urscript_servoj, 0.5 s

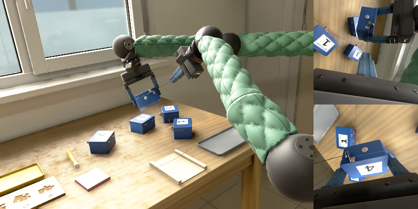R joints 92 -1 -82 47 -79 109 -68, 916 149 148, -32 1 -95, 83 48 -28, 90. L joints 75 46 -60 118 -123 78 120, 808 126 214, 67 -29 -69, 52 -48 71, 0. Torso joints 495. Camera 590 1049 448, 29 -90 -33, -96 -27 -9
servoj([1.6135, -0.0140, -1.4274, 0.8190, -1.3783, 1.8990, -1.1806]) # right
rq_move(47) # right
servoj([1.3123, 0.7947, -1.0475, 2.0647, -2.1533, 1.3542, 2.0873]) # left
rq_move(255) # left
set_torso([0.495])

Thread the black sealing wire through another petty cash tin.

servoj([1.6139, -0.0142, -1.4271, 0.8179, -1.3779, 1.8998, -1.1810]) # right
rq_move(71) # right
servoj([1.2593, 0.8472, -1.0587, 2.0692, -2.2536, 1.1997, 1.9402]) # left
